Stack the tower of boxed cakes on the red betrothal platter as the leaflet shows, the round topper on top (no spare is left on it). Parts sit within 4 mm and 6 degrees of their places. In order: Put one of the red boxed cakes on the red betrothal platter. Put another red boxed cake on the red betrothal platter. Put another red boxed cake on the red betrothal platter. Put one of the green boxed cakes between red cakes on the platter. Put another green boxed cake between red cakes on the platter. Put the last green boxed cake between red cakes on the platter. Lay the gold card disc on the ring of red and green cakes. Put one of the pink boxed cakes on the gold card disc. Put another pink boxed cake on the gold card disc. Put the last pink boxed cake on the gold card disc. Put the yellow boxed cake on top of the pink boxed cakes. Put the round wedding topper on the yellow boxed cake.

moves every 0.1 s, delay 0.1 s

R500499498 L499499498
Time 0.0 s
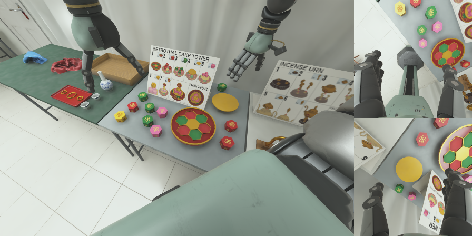C552 R579572370500600499409500458126t500425645i523574647m500574647r477574647e601489298 L458552330500600500591500542126t500576645i523426647m500426647r477426647e429479256

L500500498
R499499499
Re501498503 Le498498503
hold
Re503496504 L499500499e495495505
R500500498e503495505 Le494494506
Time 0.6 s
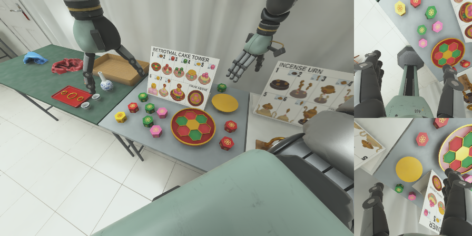C552 R579573370500600499409500458126t500425645i523574647m500574647r477574647e601490298 L458553330500600500591500542126t500576645i523426647m500426647r477426647e429479256

Re504493505 Le493493506
Re504494505 Le493493506
Re504492506 Le493491506
Re504491506 Le493491507
R499499499e504491507 Le492490508
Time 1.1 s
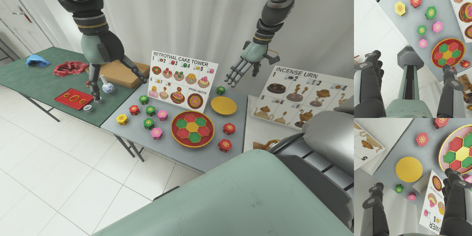C552 R579581370500600499409500458126t500425645i523574647m500574647r477574647e604493300 L458560330500600500591500542126t500576645i523426647m500426647r477426647e425482258

R499500499e505491507 Le492490508
Re504490507 Le493489508
Re504490507 Le494489508
Re504489507 Le494489509
Re504489508 L499500498e494489509
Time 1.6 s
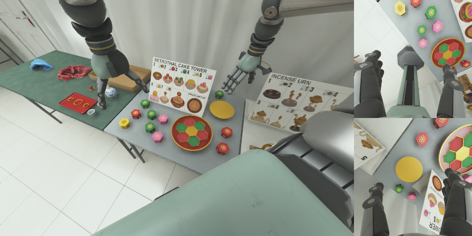C552 R579591370500600499409500458126t500425645i523574647m500574647r477574647e607498303 L458571330500600500591500542126t500576645i523426647m500426647r477426647e420486262

Re503489508 Le494489509
Re502489508 Le495489509
Re502489508 Le496489509
Re502489508 Le496490509
Re502490508 Le497490509
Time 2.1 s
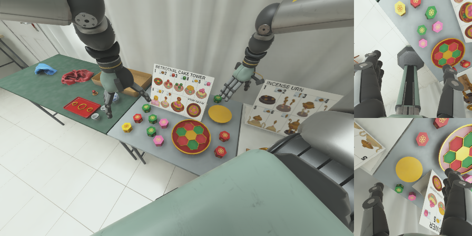C552 R579603370500600499409500458126t500425645i523574647m500574647r477574647e609503306 L458582330500600500591500542126t500576645i523426647m500426647r477426647e417491266

R499498499e501489508 Le498490509
Re500489508 Le498490509
Re500489508 Le498490509
Re501490508 Le498490509
Re500490508 Le499491509
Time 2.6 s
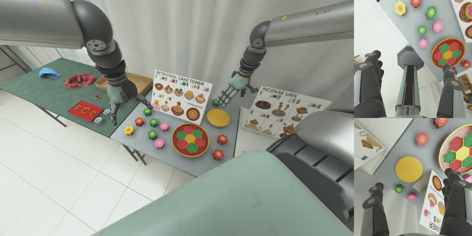C552 R579613370500600499409500458126t500425645i523574647m500574647r477574647e610508310 L458593330500600500591500542126t500576645i523426647m500426647r477426647e415496270

Re499489508 Le499491509
Re499489508 Le499491509
Re499491507 Le500492508
Re499493506 Le500494506
Re499495505 L499498498e501496505
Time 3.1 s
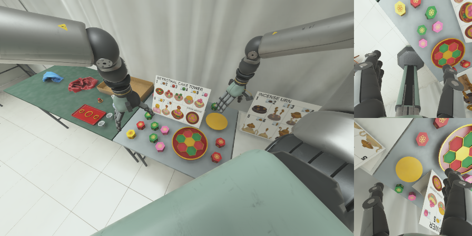C552 R579624370500600499409500458126t500425645i523574647m500574647r477574647e610513313 L458604330500600500591500542126t500576645i523426647m500426647r477426647e414501274

Le501497504
R499497498
Re498497503 Le501499503
hold
hold
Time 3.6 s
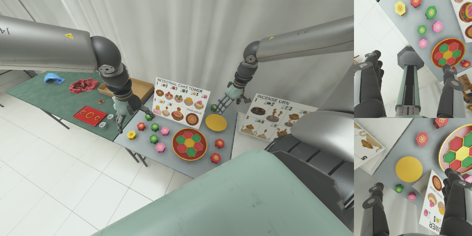C552 R579628370500600499409500458126t500425645i523574647m500574647r477574647e610515314 L458608329500600500591500542126t500576645i523426647m500426647r477426647e413503275

hold
hold
hold
R500498498
R502498498
R504498498501501500500
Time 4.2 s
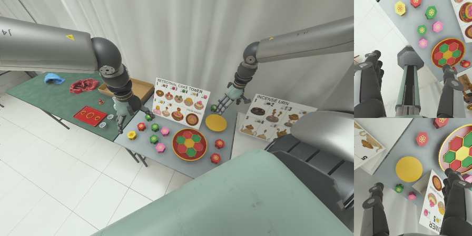C552 R579628370500600499409500458126t500425645i523574647m500574647r477574647e610515315 L458608329500600500591500542126t500576645i523426647m500426647r477426647e413503275

R507499497501502500500
R510499495501502499500
R512498495501502499500
R513498494501503499500e505499494
R514499492501503500500e507501493
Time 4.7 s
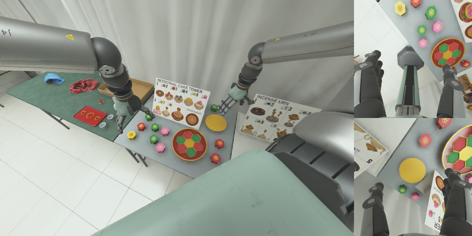C552 R584628368501600500408501461126t500425645i523574647m500574647r477574647e613516312 L458608329500600500591500542126t500576645i523426647m500426647r477426647e413503275

R516500491501503500500e509502491
R517502490501504500500e510504490
R516503488501504500500e511506489
R515505487500504500500e511508490
R515506486500503500500e511509490
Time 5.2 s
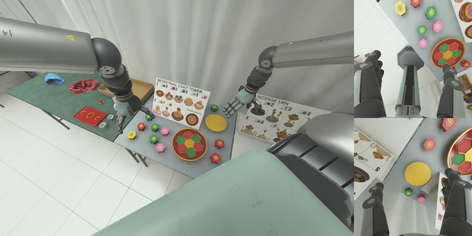C552 R593630364501600502405501468126t500425645i523574647m500574647r477574647e619517305 L458608329500600500591500542126t500576645i523426647m500426647r477426647e413504275

R513508484500503500500e513512489
R510510483500503501500e513514489
R507512482499503501500e513517489
R504514482499502501500e512519490
R500515482499501502500e511521492
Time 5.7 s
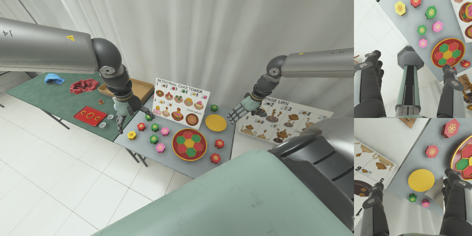C552 R598636356499600501404499473126t500425645i523574647m500574647r477574647e626523298 L458608330500600500591500542126t500576645i523426647m500426647r477426647e413504275

R497516482499500502500e511521492
R493517482499499503500e509523494
R489517483498499503500e508524496
R485517484498498502500e506525499
R482517485498496502500e504526502
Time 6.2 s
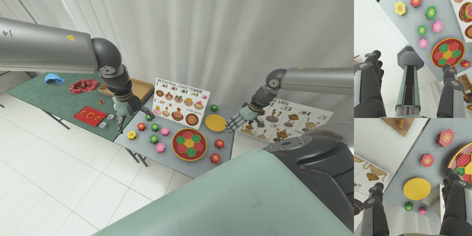C552 R595646347494600498404494473126t500425645i523574647m500574647r477574647e631534294 L458608330500600500591500542126t500576645i523426647m500426647r477426647e413504275

R480516486499495502500e503524502
R478514487499495502500e501523504
R477513488499494502500e499521507
R476511489499493502500e498518509
R476509491500493501500e497517510
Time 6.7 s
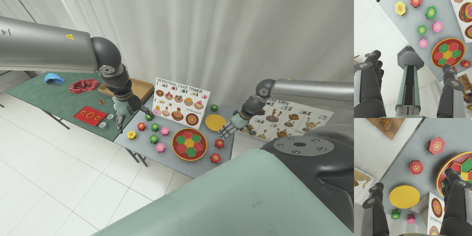C552 R583654340490599495408489463126t500425645i523574647m500574647r477574647e633546295 L458608330500600500591500542126t500576645i523426647m500426647r477426647e413504275

R477508492500492501500e495517511
R478506493500492501500
R479504494501492500500
R480503495501491499500
R483502496501491499500e492509513
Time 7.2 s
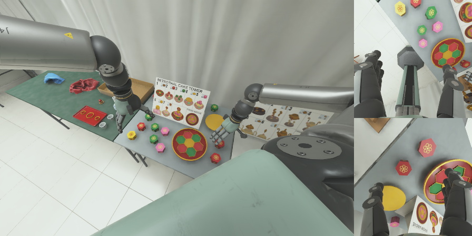C552 R572657337490599494414489450126t500425645i523574647m500574647r477574647e630552300 L458607330500600500591500542126t500576645i523426647m500426647r477426647e413503275

R484501497502492499500e493507512
R486500498502492498500e492502514 Le501500502
R489499498502492498500e492501514
R489496500502491498500e491499515
R490496500503491497500e490498516
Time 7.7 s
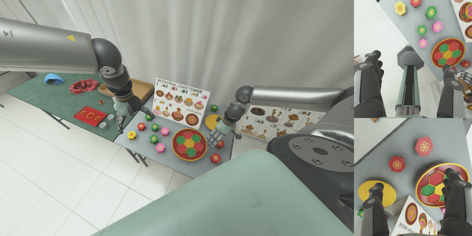C552 R565659336493600495422492438126t500425645i523574647m500574647r477574647e627556306 L458608330500600500591500542126t500576645i523426647m500426647r477426647e413504275

R492496501503493497500e492497513
R495497500502495498500e493498509
R497497500501496498500e494498509
R498497500501496498500
R498497501502496498500
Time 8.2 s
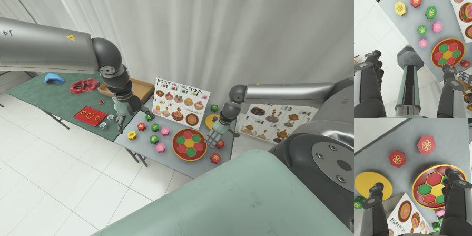C552 R562658337498600498430497429126t500425645i523574647m500574647r477574647e624555311 L458608330500600500591500542126t500576645i523426647m500426647r477426647e413504275

R498498500
R498498499501498499500
hold
hold
hold
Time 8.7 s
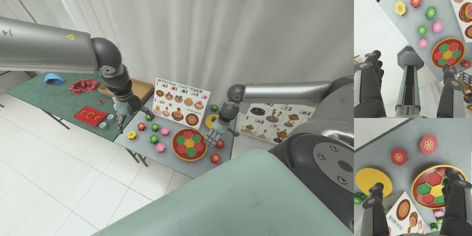C552 R561657338500600500433500426126t500425645i523574647m500574647r477574647e622555313 L458608330500600500591500542126t500576645i523426647m500426647r477426647e413504275

hold
hold
R499498498
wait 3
L499501497t500497500i500503500m500503500r500503500
L496505493t500494500i500506500m500506500r500506500
L490514485500501500500t500491500i500509500m500509500r500509500
